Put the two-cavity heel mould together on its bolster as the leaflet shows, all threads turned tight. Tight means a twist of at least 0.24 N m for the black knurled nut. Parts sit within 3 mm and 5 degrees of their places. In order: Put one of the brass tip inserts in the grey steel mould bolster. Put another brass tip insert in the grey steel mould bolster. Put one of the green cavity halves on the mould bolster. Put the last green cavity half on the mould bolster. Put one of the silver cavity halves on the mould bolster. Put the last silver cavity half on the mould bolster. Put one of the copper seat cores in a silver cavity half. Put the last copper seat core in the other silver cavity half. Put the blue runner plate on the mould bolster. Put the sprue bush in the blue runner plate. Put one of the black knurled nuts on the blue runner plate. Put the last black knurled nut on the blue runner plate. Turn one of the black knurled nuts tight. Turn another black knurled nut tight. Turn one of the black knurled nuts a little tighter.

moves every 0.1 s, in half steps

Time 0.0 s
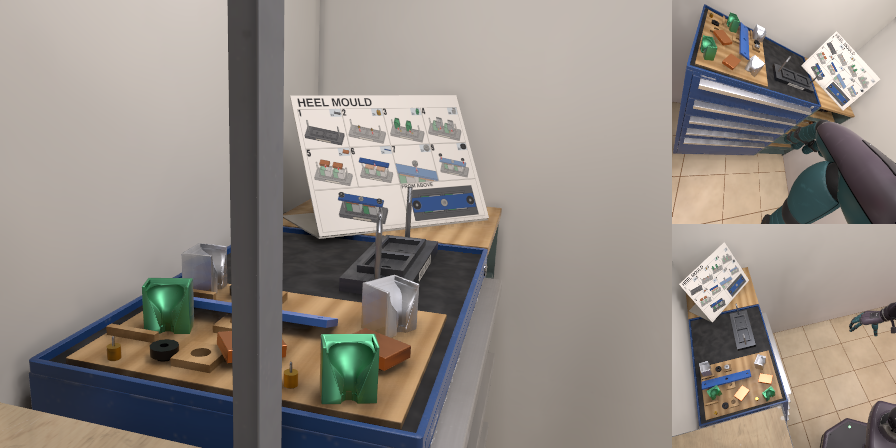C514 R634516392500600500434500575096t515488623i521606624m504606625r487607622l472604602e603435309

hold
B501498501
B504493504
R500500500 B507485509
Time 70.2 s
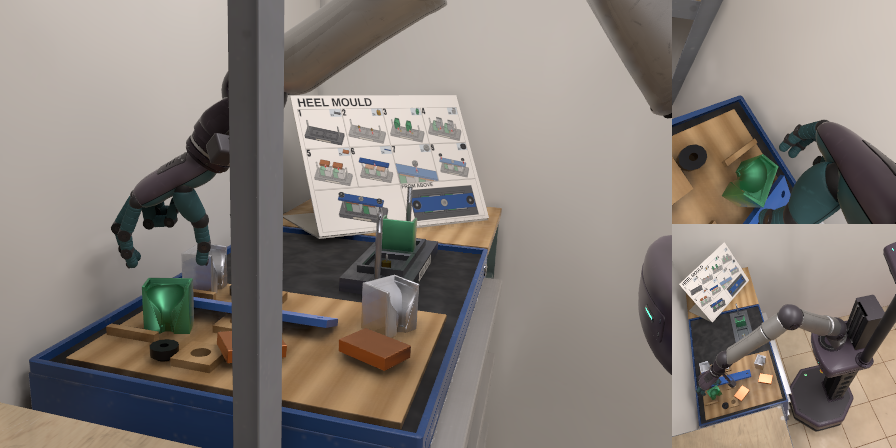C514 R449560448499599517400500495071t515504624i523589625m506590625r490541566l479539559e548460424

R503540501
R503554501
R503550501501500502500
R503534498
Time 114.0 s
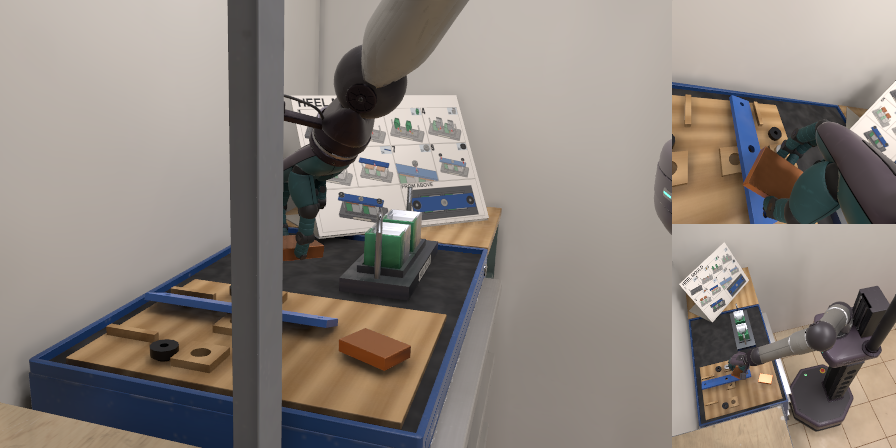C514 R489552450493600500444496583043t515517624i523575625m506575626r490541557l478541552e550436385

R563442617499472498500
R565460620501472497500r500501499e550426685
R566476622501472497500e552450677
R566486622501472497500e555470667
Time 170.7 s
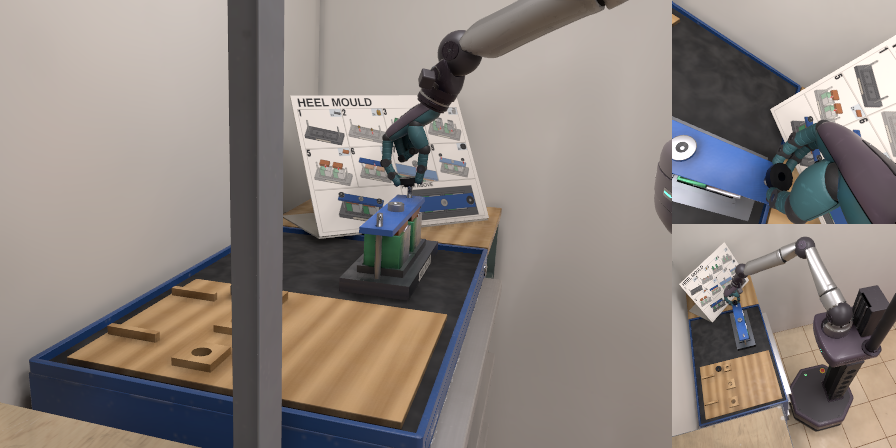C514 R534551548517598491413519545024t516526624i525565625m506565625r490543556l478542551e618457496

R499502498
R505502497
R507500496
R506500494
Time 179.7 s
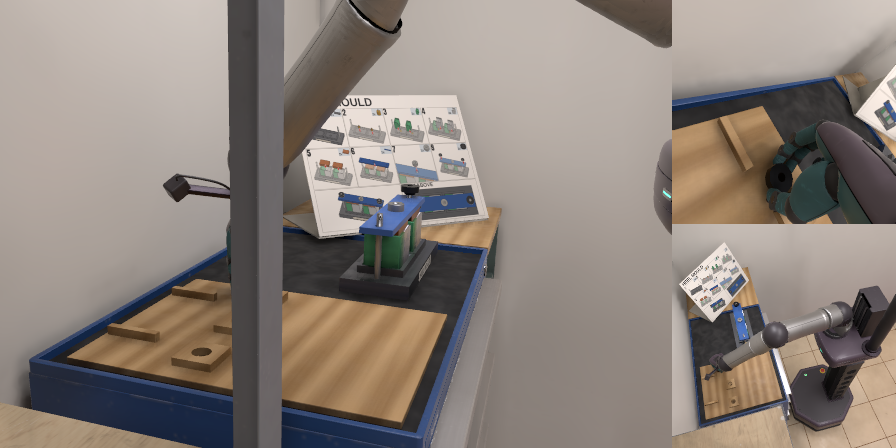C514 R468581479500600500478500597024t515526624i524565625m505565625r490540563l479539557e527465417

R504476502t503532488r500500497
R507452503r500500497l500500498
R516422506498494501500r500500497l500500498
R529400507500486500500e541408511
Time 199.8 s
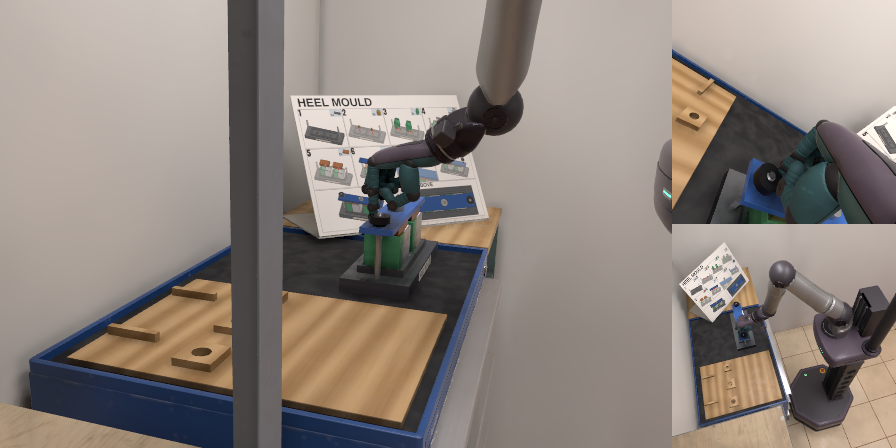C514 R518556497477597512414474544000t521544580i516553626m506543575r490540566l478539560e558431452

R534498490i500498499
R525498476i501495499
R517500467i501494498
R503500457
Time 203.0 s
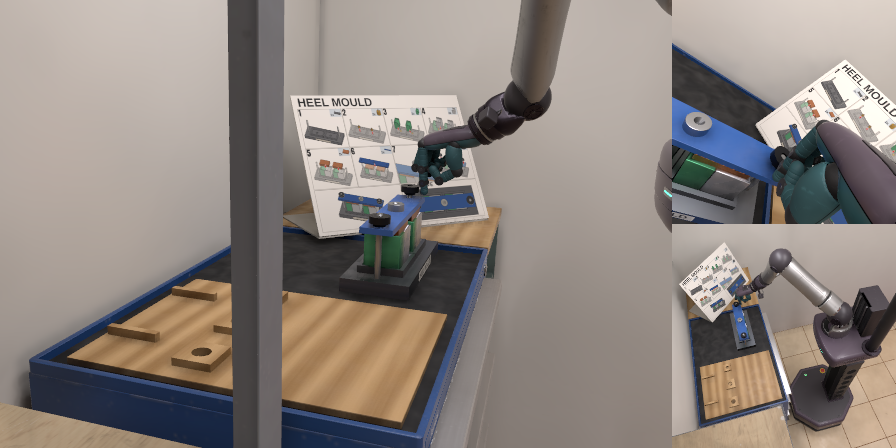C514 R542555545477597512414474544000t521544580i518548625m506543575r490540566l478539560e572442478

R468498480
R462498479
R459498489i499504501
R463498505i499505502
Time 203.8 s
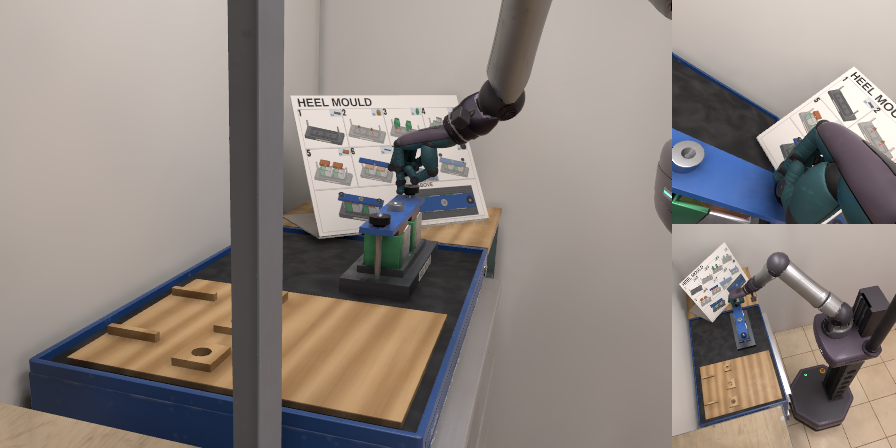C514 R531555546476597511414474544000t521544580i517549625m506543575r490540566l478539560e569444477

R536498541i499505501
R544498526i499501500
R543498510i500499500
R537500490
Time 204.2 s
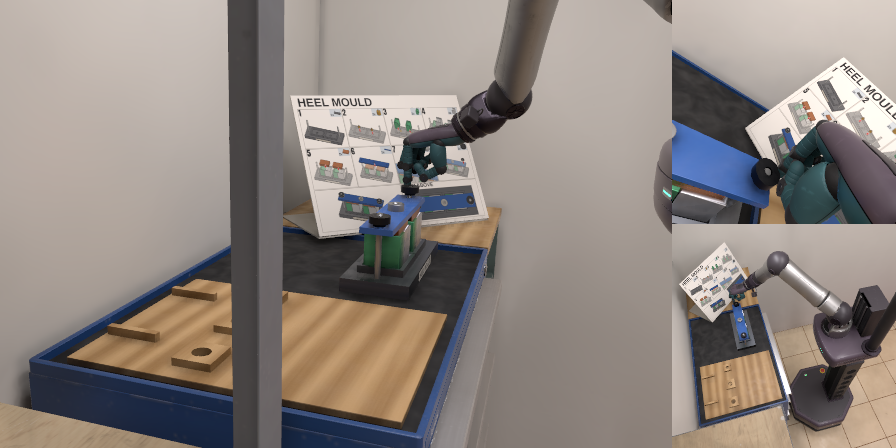C514 R536555552477597512414474544000t521544580i516554626m506543575r490540566l478539560e571446480

R530500473i500498499
R515498461i500497499
R502498453
R485498452i500498499
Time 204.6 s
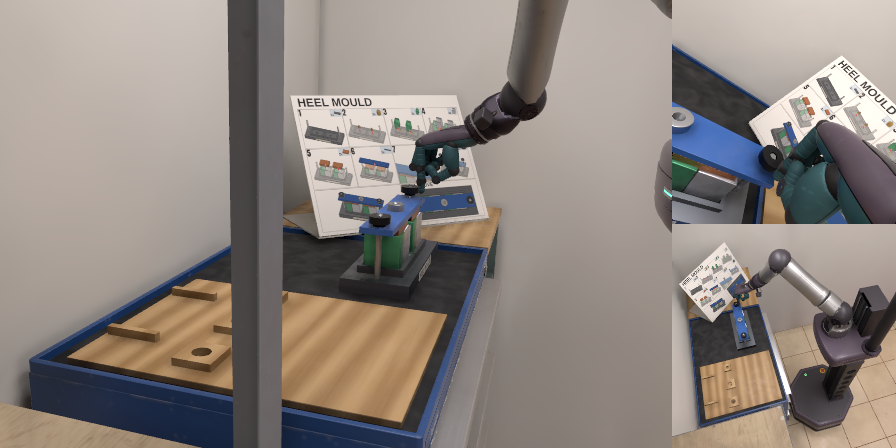C514 R542555549477597512415474545000t521544580i517549625m506543575r490540566l478539560e573443479

R469498456i500501500
R460498471i500501501
R458500487i499505502
R463498505
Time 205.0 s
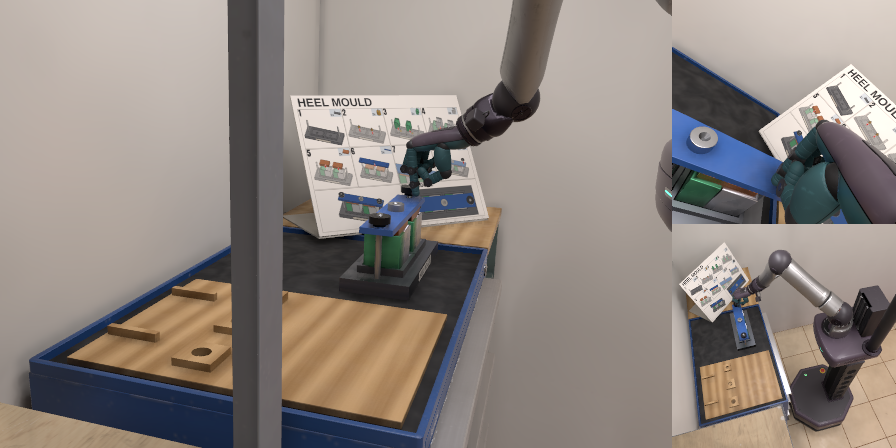C514 R536555542477597512414474544000t521544580i518544623m506543575r490540566l478539560e570442476

R475498521i499505502
R490498533i499505502
R504498543
R521498546i499505502
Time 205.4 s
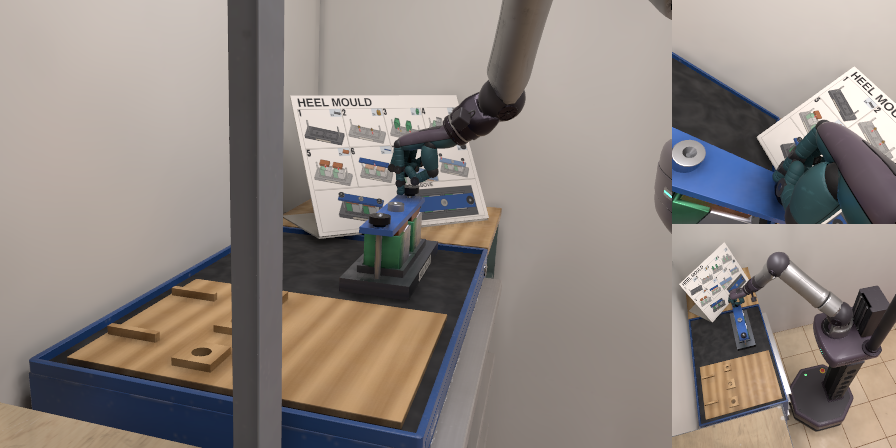C514 R532555545477597511414474544000t521544580i517547624m506543575r490540566l478539560e569444477

R535498542
R542500527i500499500
R541500511i500499500
R537498490i500499500
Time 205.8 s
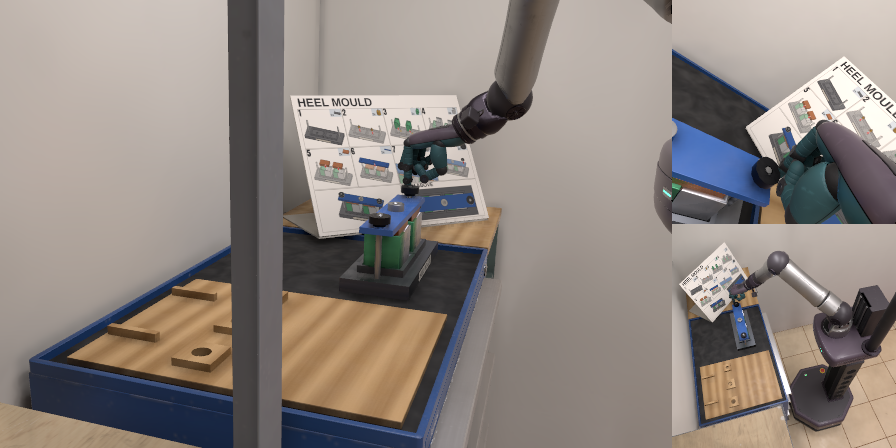C514 R538556552477597512414474544000t521544580i516553626m506543575r490540566l478539560e572446480

R528498474i500497499
R515498461
R505500456i500495498
R496500462i500496499
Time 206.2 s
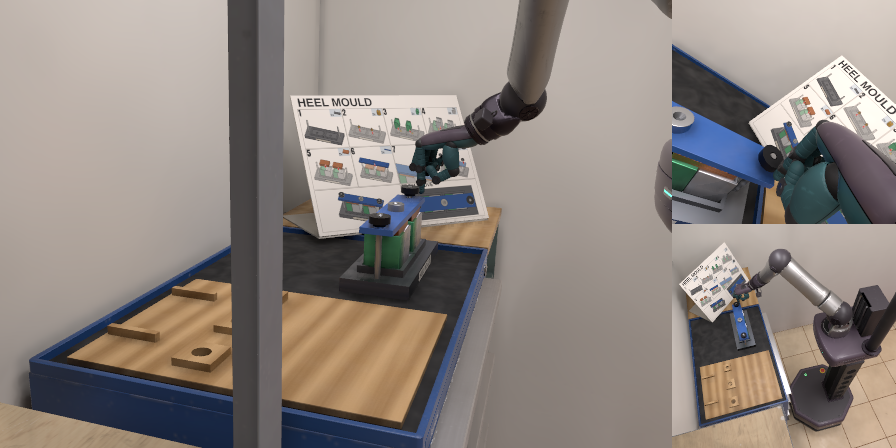C514 R542556548477597512415474545000t521544580i517547624m506543575r490540566l478539560e573444479

hold
Ri499500500
Ri499502501
Ri499503501
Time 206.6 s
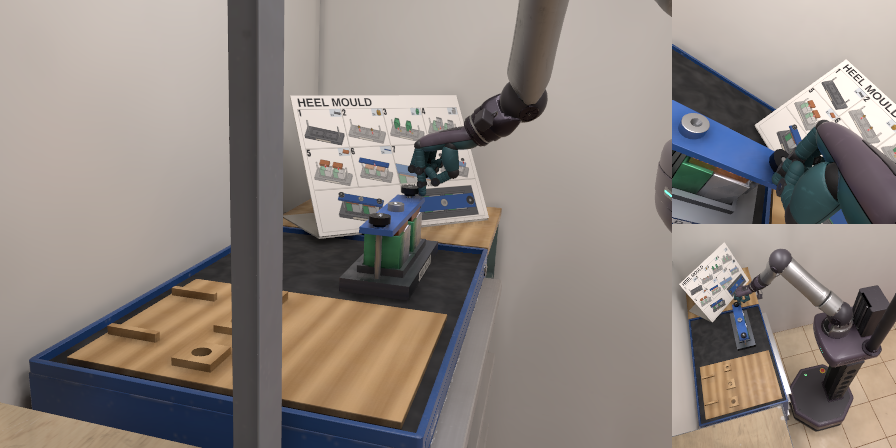C514 R541556545477597512414474544000t521544580i518544623m506543575r490540566l478539560e572443478

R498498497
R487498487
R476498478i499503501
R464498478
R460498490
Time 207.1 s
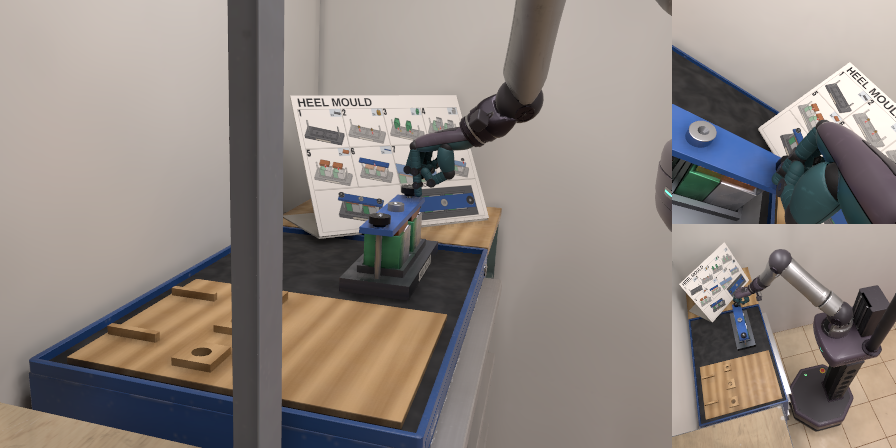C514 R538556543477597512414474545000t521544580i518544623m506543575r490540566l478539560e571442477

R464498507i499505502
R474498522
R489498534i498507502
R503498541i498509503
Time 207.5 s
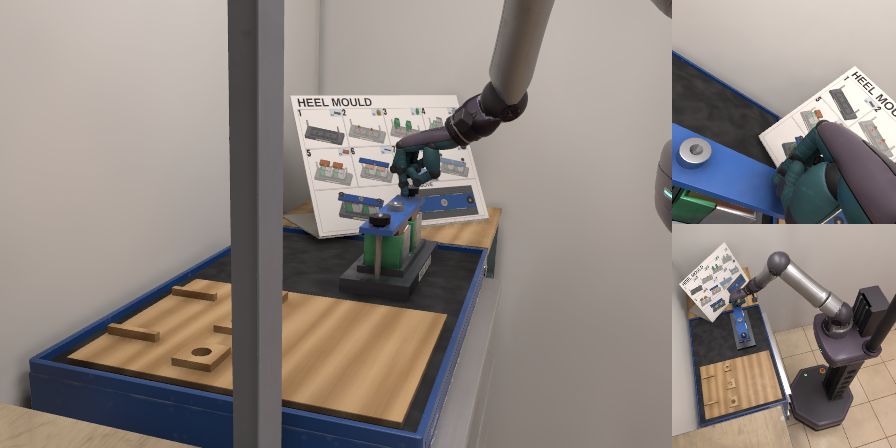C514 R532556544477597511414474544000t521544580i518544623m506543575r490540566l478539560e569444477

R521498546i498509503
R536500543i499506502
R540500529i499502500
R541498511i500499500
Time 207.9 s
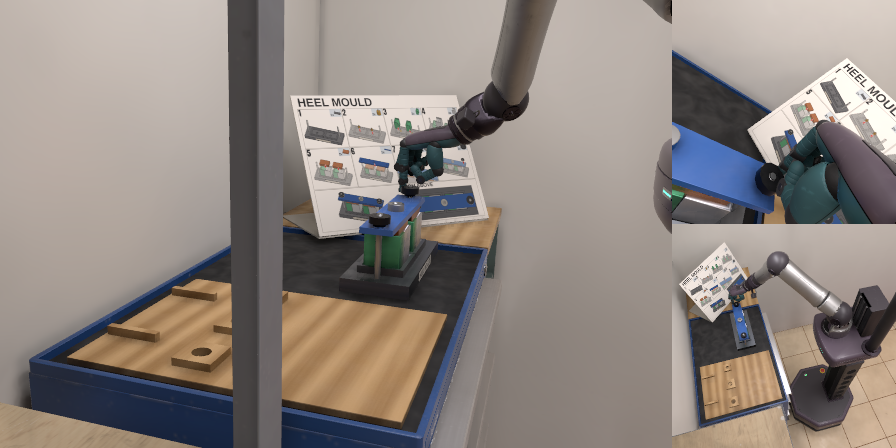C514 R536556552477597512414474544000t521544580i516555626m506543575r490540566l478539560e571446480

R535498491i500498500
R528498474i500497499
R515498461
R502498453i501496499
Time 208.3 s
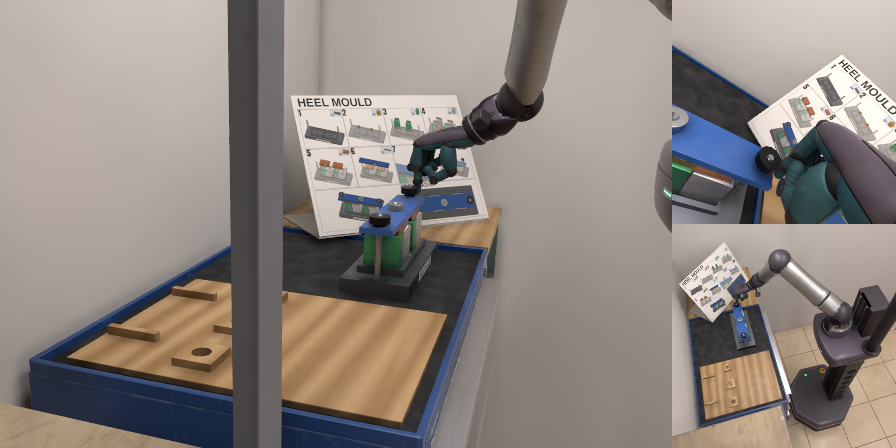C514 R541556550477597512414474545000t521544580i517551626m506543575r490540566l478539560e573444480

R484498451i500496499
R468498454i500498499
R457500471i500501500
R457500490
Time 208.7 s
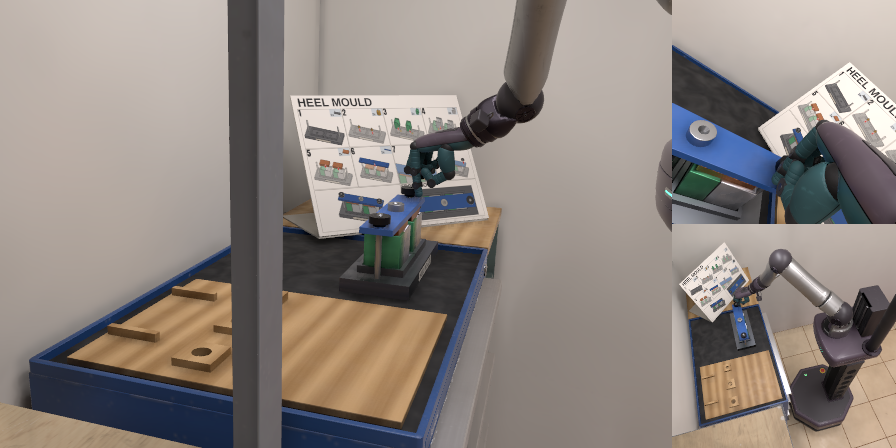C514 R538556543477597512414474545000t521544580i518544623m506543575r490540566l478539560e571442477

R465500509i500501501
R475498521i499503502
R492498532
R505498540i499505502
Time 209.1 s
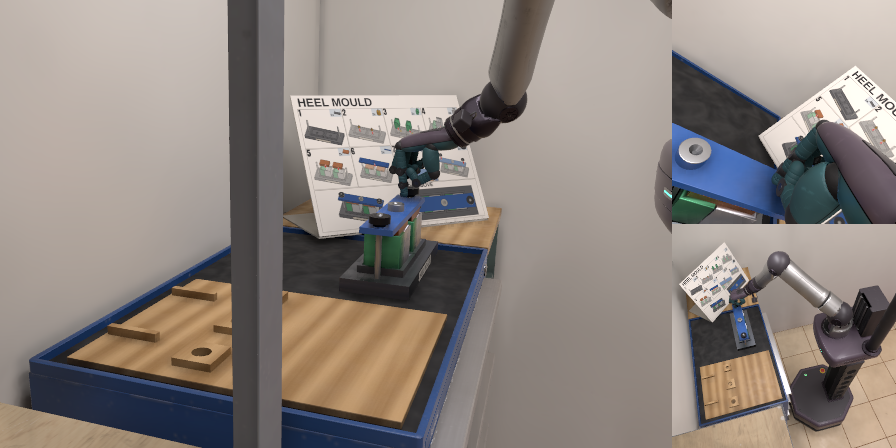C514 R532556544477597511414474544000t521544580i518543623m506543575r490540566l478539560e569444477

R523498545i499504501
R537498545i499504501
R546500530i500501500
R547500512
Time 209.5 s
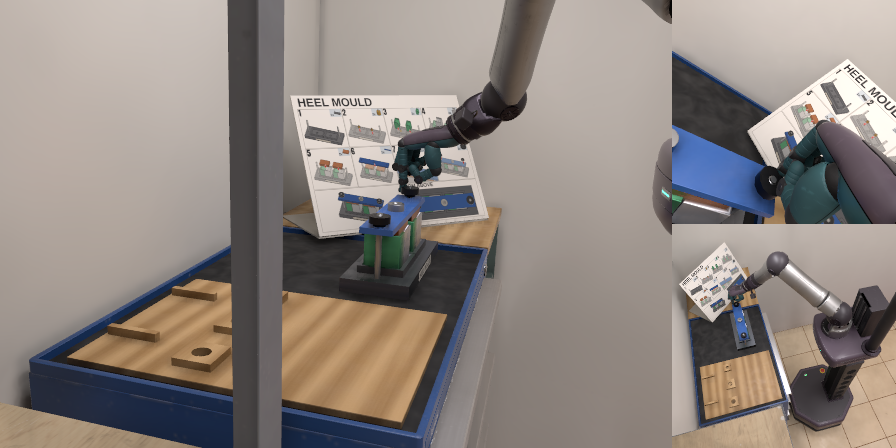C514 R535556552477597512414474544000t521544580i517552626m506543575r490540566l478539560e571446480

R541500490i500499500
R530500473i500499500
R517498460i499500500
R502498453i500498499
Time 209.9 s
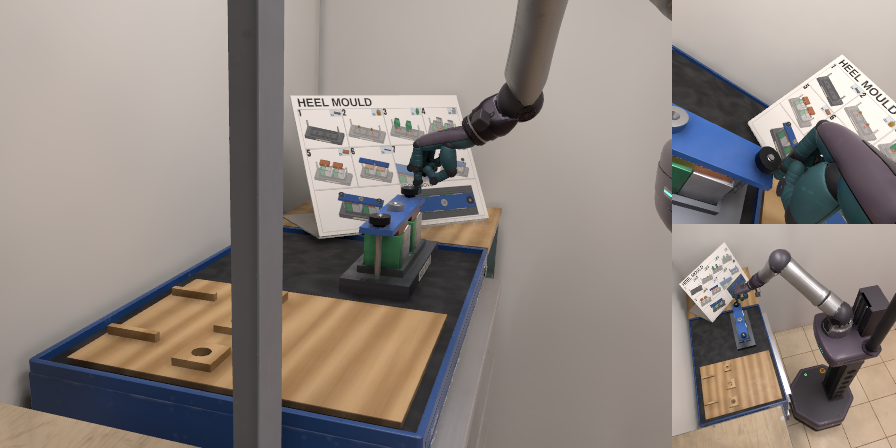C514 R541556551477597512414474545000t521544580i517551626m506543575r490540566l478539560e573445480

R484500451i500496499
R468500454i500498499
R459500470i500499500
R458500487i500502501
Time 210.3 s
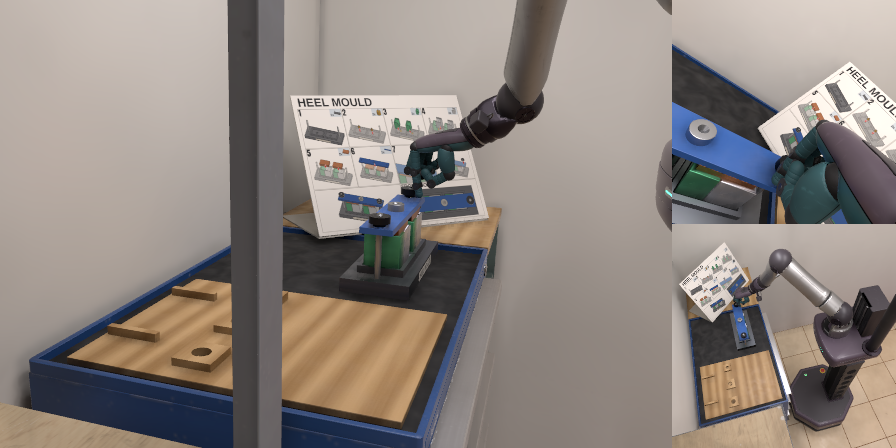C514 R538556543477597512414474545000t521544580i518543622m506543575r490540566l478539560e572442477

R464498507i499503501
R477498520i499503501
R493498533i499503501
R504498543i499506502
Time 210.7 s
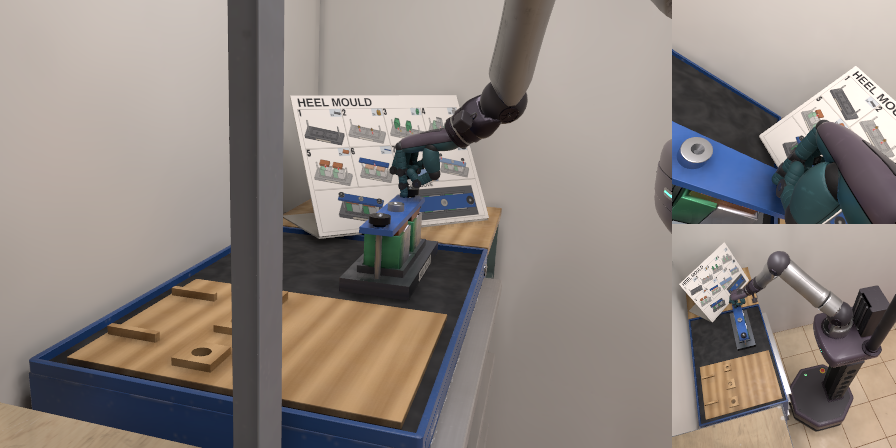C514 R532556544477597511414474544000t521543580i518545623m506543575r490540566l478539560e570444477

R521498546i499504501
R535498542i499504501
R545498528i500502501
R547500512i500499500
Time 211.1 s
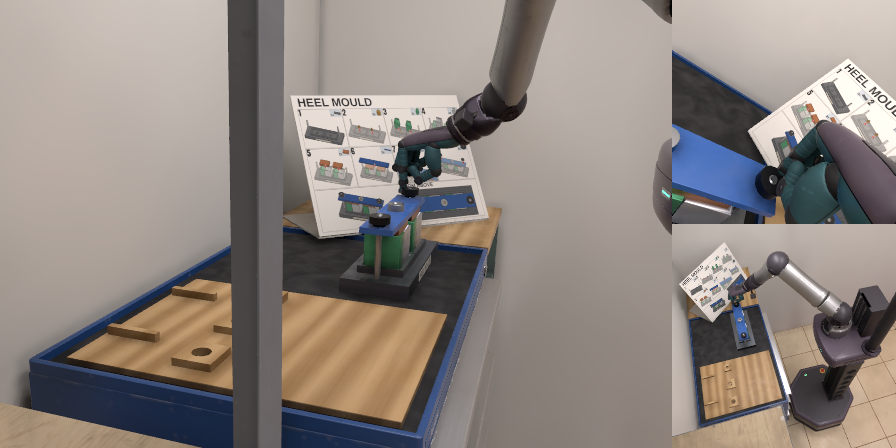C514 R535556552477597512414474544000t521544580i516552626m506543575r490540566l478539560e572446480

R539500491
R530500473i500497499
R515498461i500497499
R505498456i501497499
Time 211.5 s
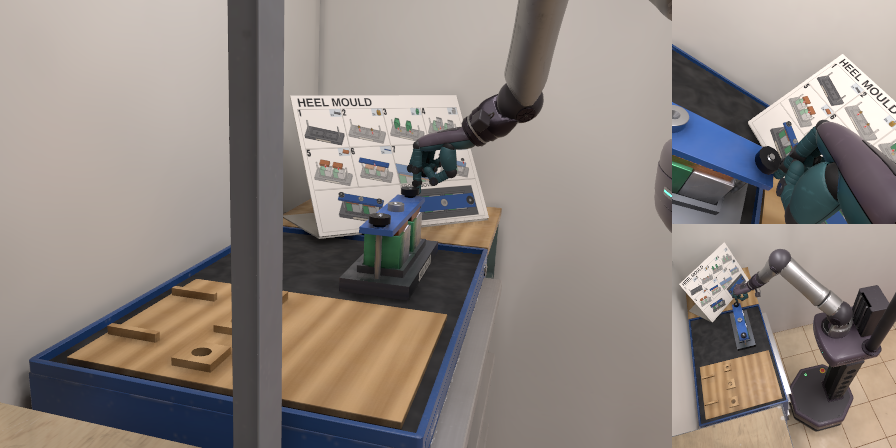C514 R541556551477597512414474545000t521544580i516552626m506543575r490540566l478539560e574445480

R496498462
Ri500497499
Ri500501500
hold
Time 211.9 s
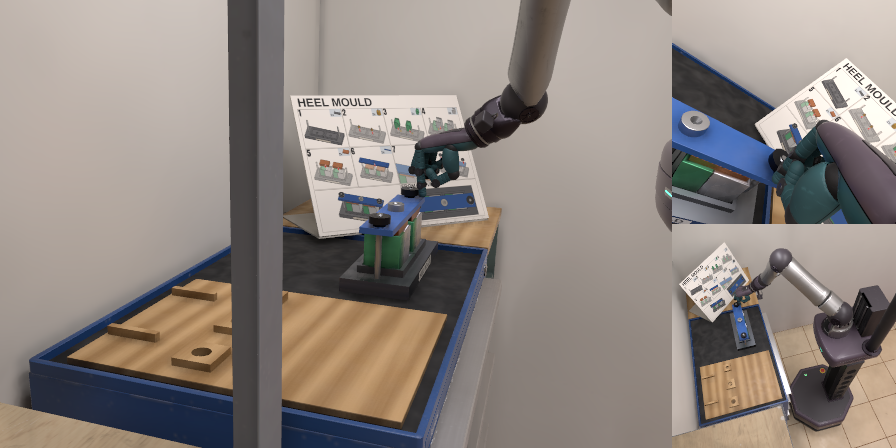C514 R541556545477597512414474545000t521544580i518544623m506543575r490540566l478539560e573443479

Ri499503501
Ri499505502
R497500495
R490500488
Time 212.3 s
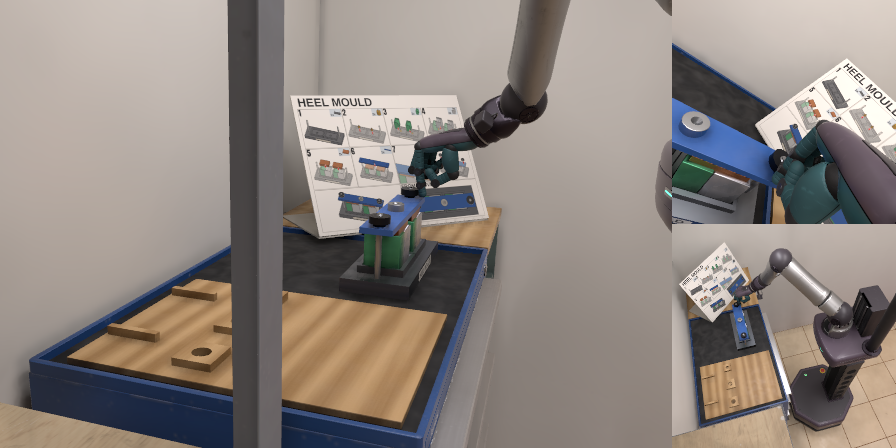C514 R541556545477597512414474545000t521544580i518544623m506543575r490540566l478539560e573443479

R478500478i499505502
R467500479
R461500485i499506502
R464498500
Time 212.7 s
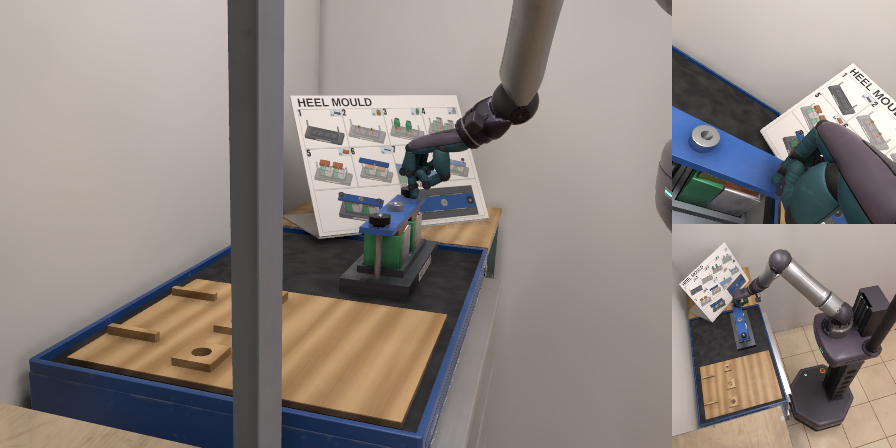C514 R536557542477597512414474544000t521544580i518543622m506543575r490540566l478539560e571442477

R472498512i499508503
R482498524
R495498532i499506502
R506498539
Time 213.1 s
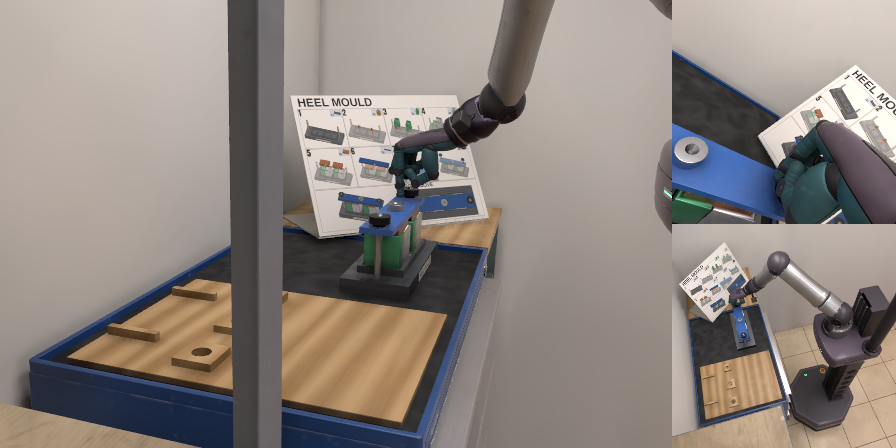C514 R532557545477597511414474544000t521544580i517549625m506543575r490540566l478539560e570444477

R516498542i499502500
R513498537i500497499
R503496529i500496498
R497476517i501495498
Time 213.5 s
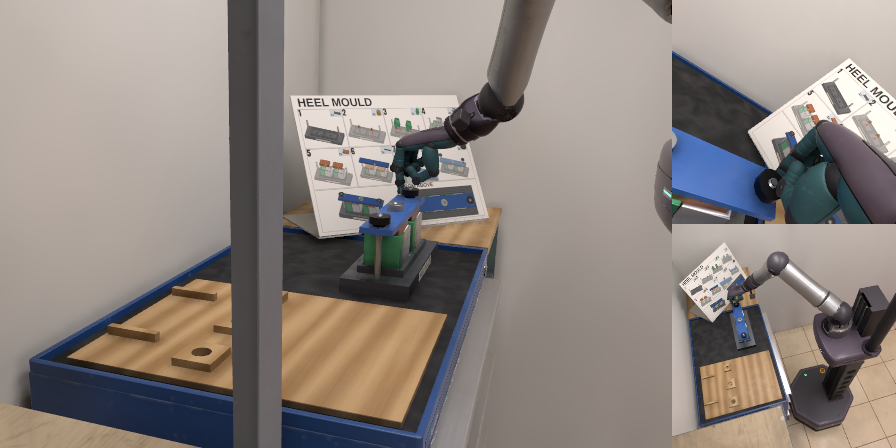C514 R533556552477597512414474544000t521544580i517550625m506543575r490540566l478539560e571447480

R494456506i500498500
R499458498i500501501
Ri500499500
hold
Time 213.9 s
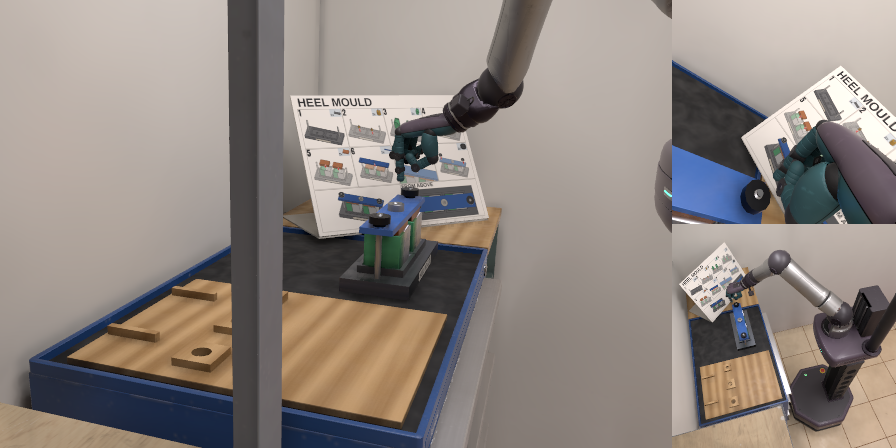C514 R532551553477597512414474544000t521544580i517549625m506543575r490540566l478539560e571443478

hold
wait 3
R501496497
hold
hold
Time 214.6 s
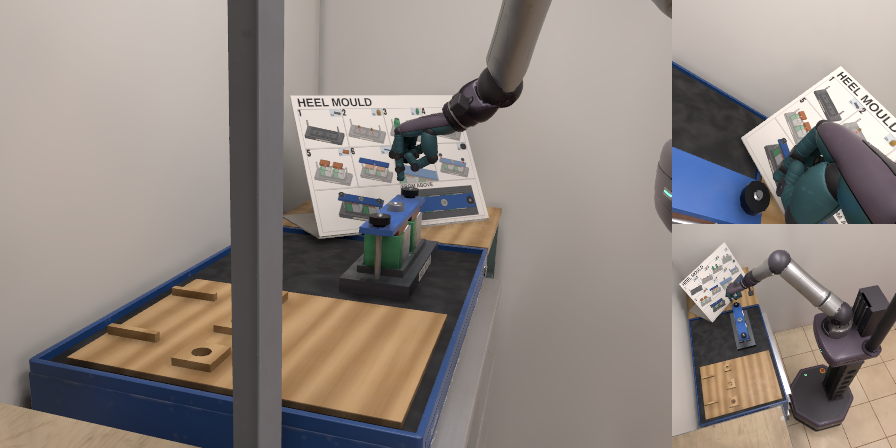C514 R532550553477597512414474544000t521544580i517548624m506543575r490540566l478539560e571443478

hold
R501486497
R501474497
R501474497
hold
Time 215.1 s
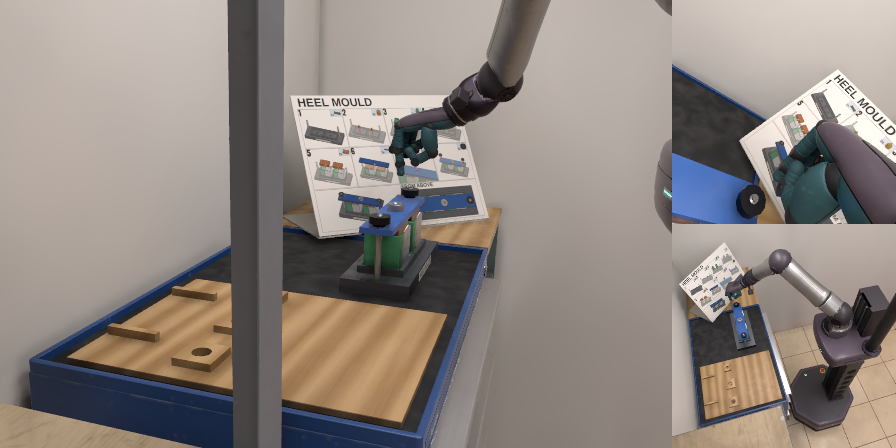C514 R532547553477597512414474544000t521544580i517548624m506543575r490540566l478539560e571441477

hold
hold
hold
Rt500500508i499509503m500500504
Rt498493528i500526505m499505522
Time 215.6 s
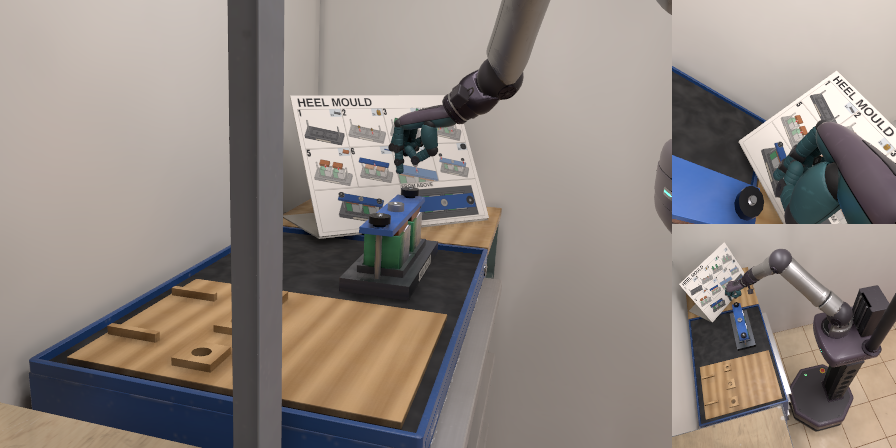C514 R532547553477597512414474544000t521544585i517553626m506543578r490540566l478539560e572441476

Rt496470542i502544503m499527543
Rt495451534i506544498m500552544l501500500
Rt496453515i505527497m501555526
Rt498473500i505516496m501537506
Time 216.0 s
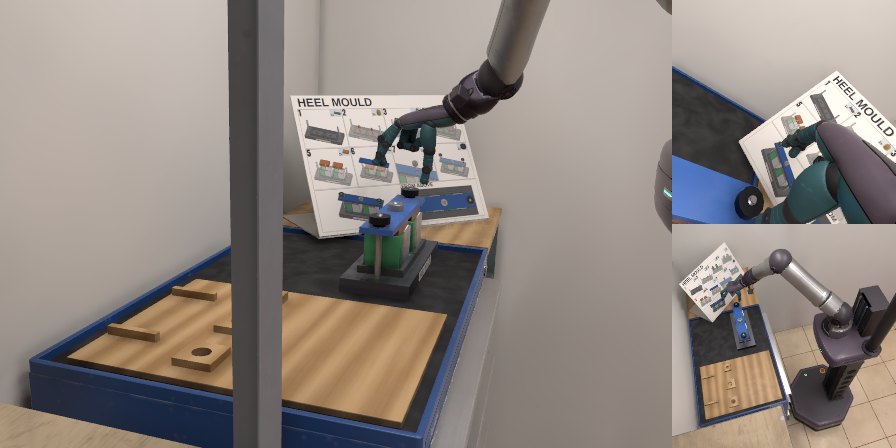C514 R532547553477597512414474544080t516500626i521598627m505590626r490540566l478539560e572441476

Rt499488497m501516499
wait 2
Ri500501500
Rt500502500i500499500m500499500
R504498495501490497500t500517501i500485501m500488500
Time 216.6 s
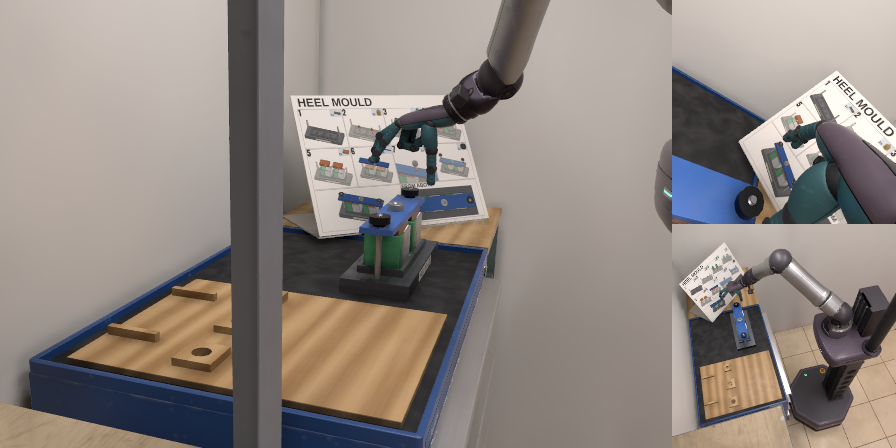C514 R532547553477597512414474544096t515488623i524605624m506606625r490540566l478539560e572441476

R506498494503474493500
R504498492506454487500t500515501i500488500m500488500
R505500489507436481500t500514500i500488500m500488500
R506502487507422478500t500513500i500488500m500488500
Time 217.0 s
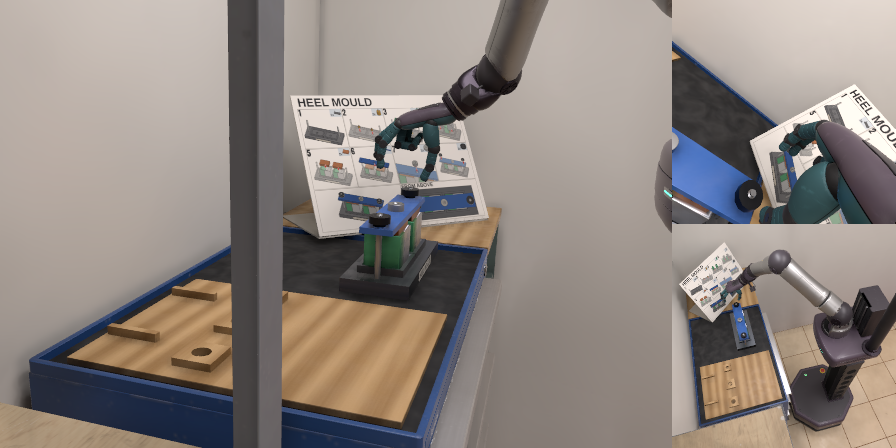C514 R532547552480597510407478528070t515506624i524589625m506592625r490540566l478539560e571444478

R510502486505416478500t500505500i500489500m500488500
R512502485503414479500t500503500i500495500m500495500
R512500485501414480500t500502500i500497500m500495500
R509502485500416481500t500503500i500498500m500498500
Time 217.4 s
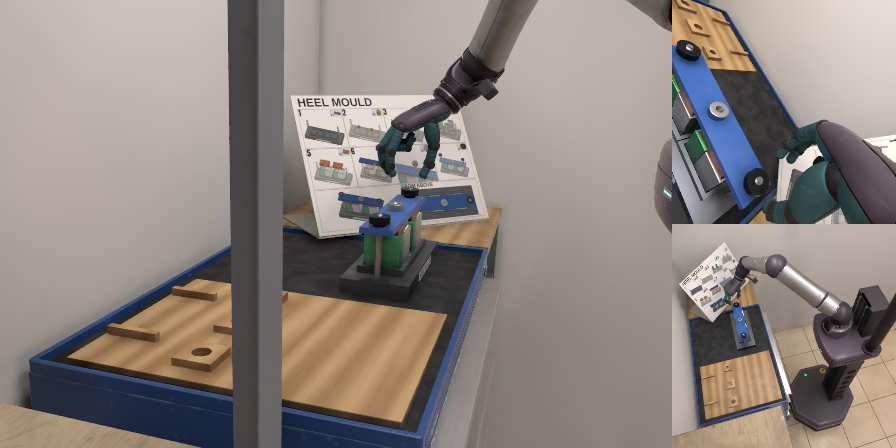C514 R534548549490599505405492471048t515516624i524577625m506580625r490540566l478539560e570453483

R507502486498416482500t501513498i499493499m500493498r500500498l501501498
R507506486495426484500t500504500i500497500m500497500r500500499l501500499
R507510488495440489500t500498500i500502500m500500501r500500501
R506510491496460493500m500502501r500500501l500500501
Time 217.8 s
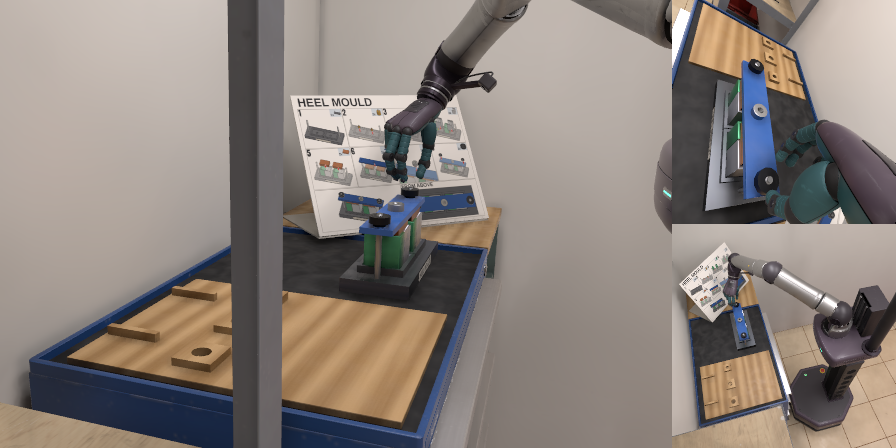C514 R536549547498600501427499432038t515522624i524573625m506575625r490540565l479539559e569465488

hold
R502500496
hold
hold
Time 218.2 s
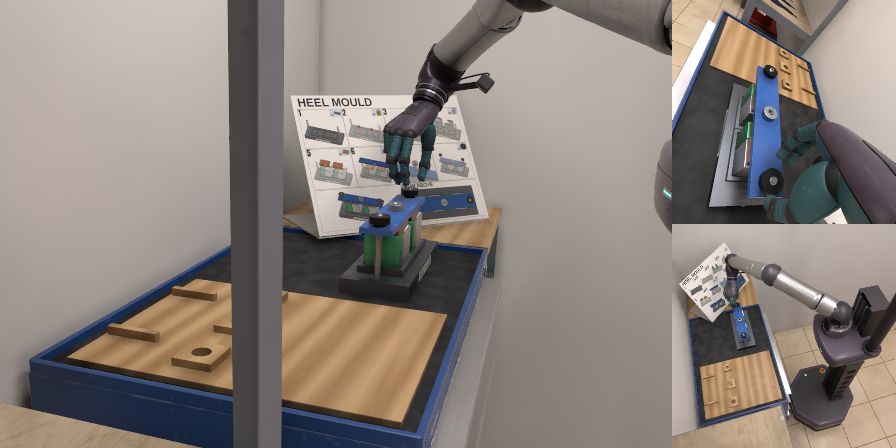C514 R536550547500600499433499426043t515518624i524576625m506576625r490540566l479539560e569469489

R499510498
R499524498
R499534498
R501532497
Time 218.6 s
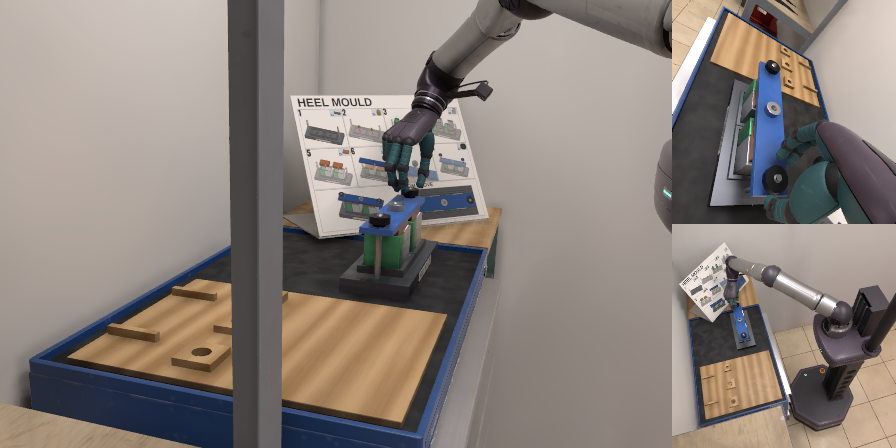C514 R536554547500600499433499426044t515518624i524576625m506576625r490540566l479539560e569471490

R501522497
hold
hold
hold
Rt500505500i500495500m500495500
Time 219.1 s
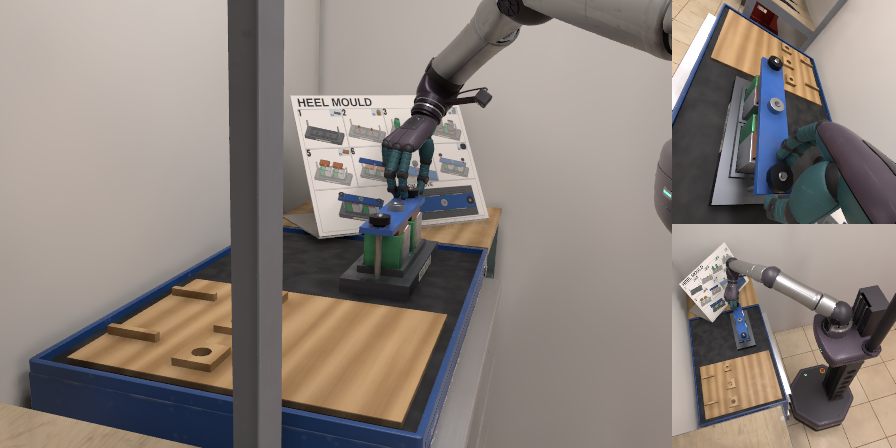C514 R536556547499600499433499426043t515518624i524576625m506576625r490540566l479539560e569473490

hold
Rm500495500
Rt500503500i500495500m500495500
Rt500503500m500495500
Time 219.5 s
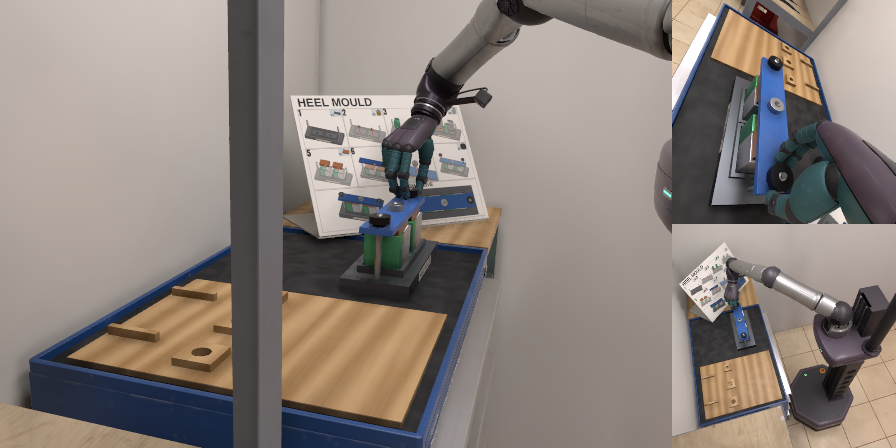C514 R536556547499600499433499426031t515523624i524569625m506569625r490540566l479539560e569473490

Rt500503500i500496500m500495500
Rt500503500i500495500m500495500
Rt500499500m500500499
Rt500505499i500498499m500497498
Rt501518496i499493498m500491497r500500498l500500498
Rt502524493i498490497m499488496r500500497
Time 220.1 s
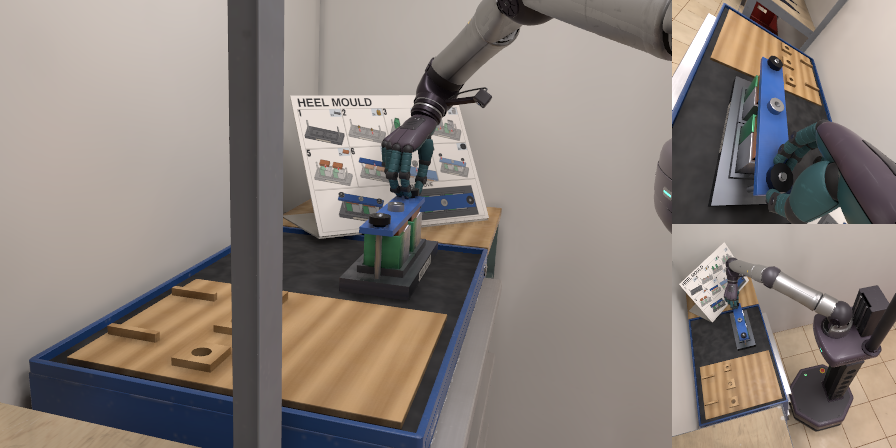C514 R535556547499600499433499426027t515524624i524566625m506567625r490540566l479539560e569473490

Rr500500497l501500497
R502498499500506500500t501522493i498489497m499487496r500500497
R502498499502538499500i499489497r500500497l501501498
R500498500502576499500r500500497l500500498
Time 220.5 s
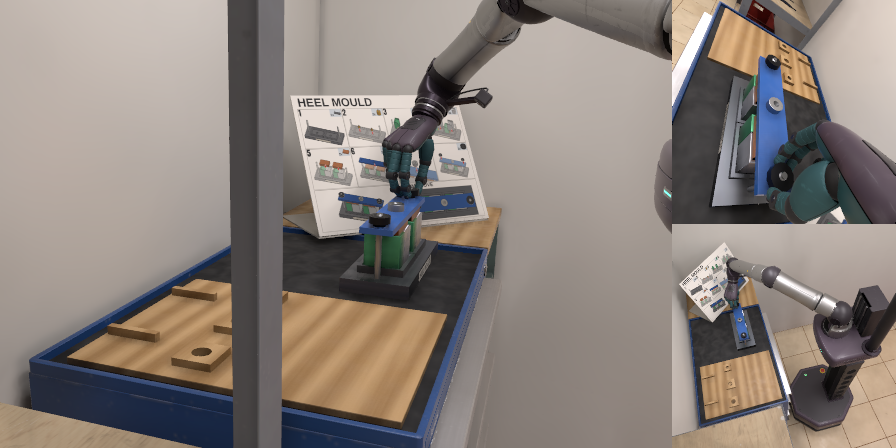C514 R536556547500600499429499430024t516527624i524566625m506566625r490540562l479540556e568471490

R500498500502604499500t501525492i498487496m500486494r500500497l500500498
R502498499500616500500t502528490i498486496m500485494l500500498
R502498499500618500500t502531488i498485495m500483493r500501497l500501498e484410446
R503498501500612500500m499484493l500501498
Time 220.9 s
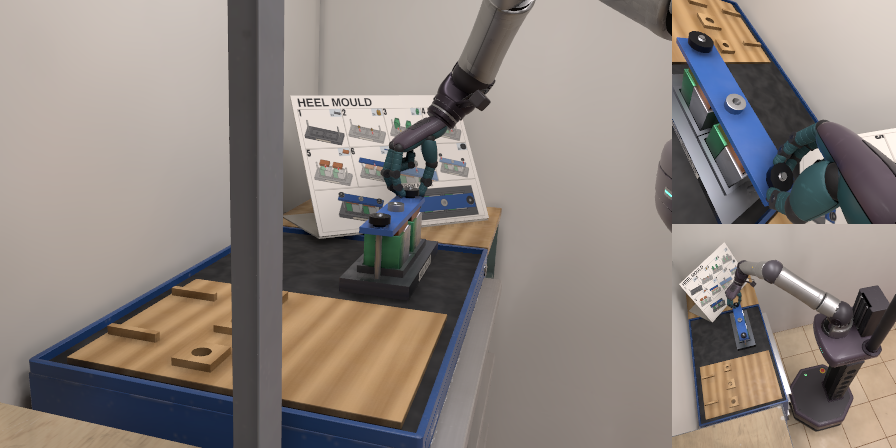C514 R535556547500600499401499488024t516526624i524565625m507566625r490540559l479540553e565456482

R504498499502578499500l500501498
R504498499502540499500r499501499
hold
Rt503528490i497487496m500485494r499501499l500501499
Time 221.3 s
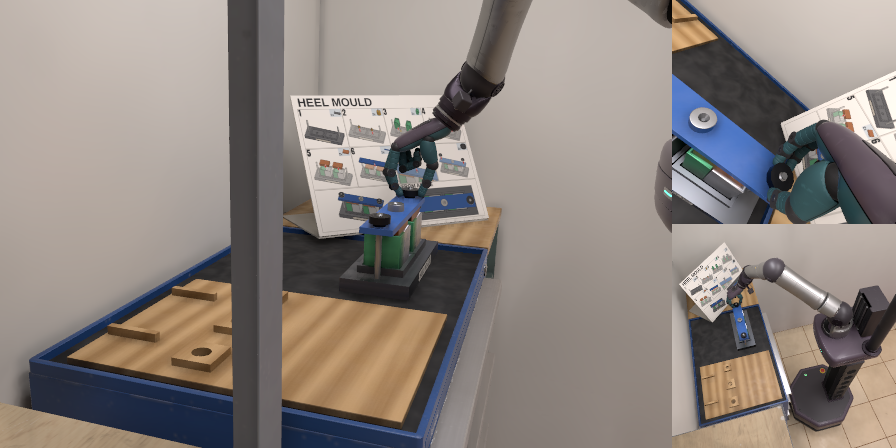C514 R535556547500600500402500522024t515527624i525564625m506566625r490541557l478541551e564449477

Rt503531488i497486495m500483493r500501499
R503498501500506500500r500502499
R503498501500538500500
R503498501500570500500
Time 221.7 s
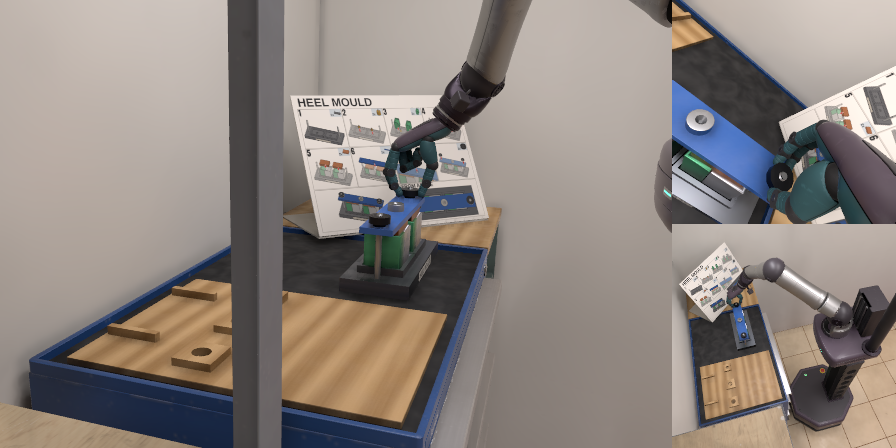C514 R535556547500600499403500525024t515526624i524565625m507566625r490543556l478542551e563448476

R504498499502564499500
hold
R504498499500512500500t503528490i498487496m498485494
Rt504530489m498484493
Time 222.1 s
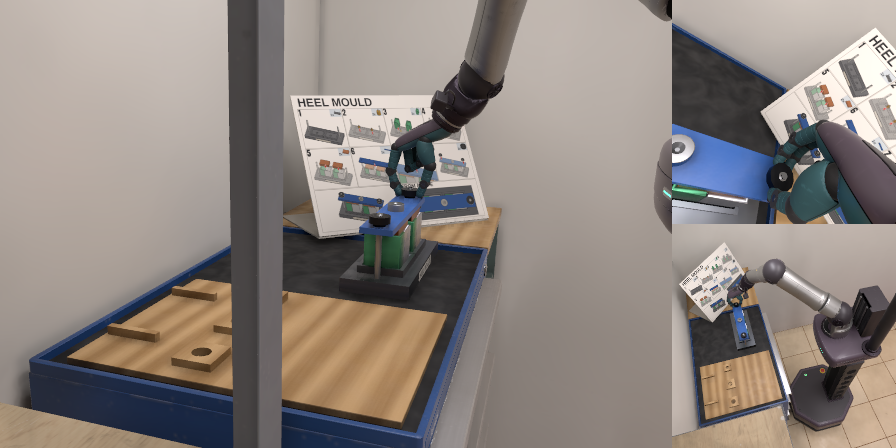C514 R535556547500600500416500554024t515526624i524565625m507566625r490543556l478542551e561445471

Rt504531488i497486495m498483493
R503498501500506500500
R503498501499536498500i497485495
R503498501501564497500
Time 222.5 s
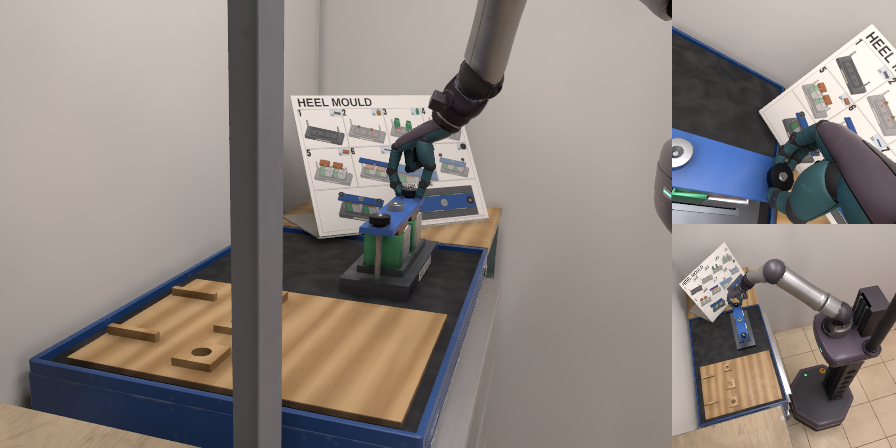C514 R535556547499600499420500560024t515527624i524565625m505566625r490543556l478542551e560444470

R503496501502558499500
hold
R506498501
hold
